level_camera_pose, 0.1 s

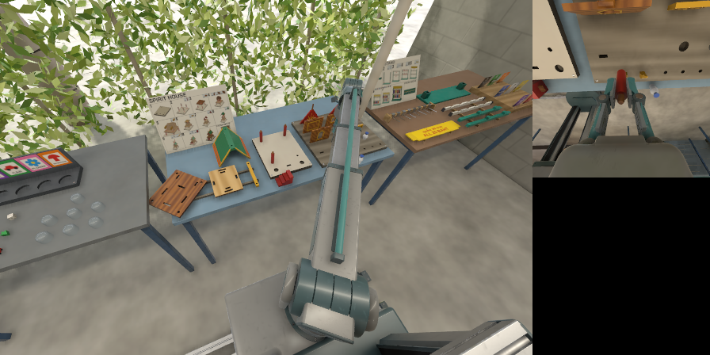R 363 683 837, 1 100 0, 94 0 35, 16. Base. Camera 832, 0 79 61, 100 0 0
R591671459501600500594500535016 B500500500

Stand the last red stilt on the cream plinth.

R571671455500600500594500535000
